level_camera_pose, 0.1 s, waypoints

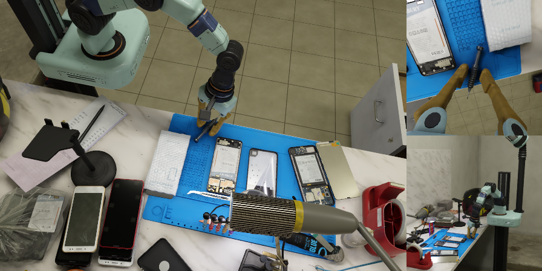R 43 697 413, -16 97 -19, -77 0 64, 26. Camera 719, 4 88 48, 100 -4 0
R511674353484597481423500564026

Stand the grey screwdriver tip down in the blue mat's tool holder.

R511673354500600499423500564026
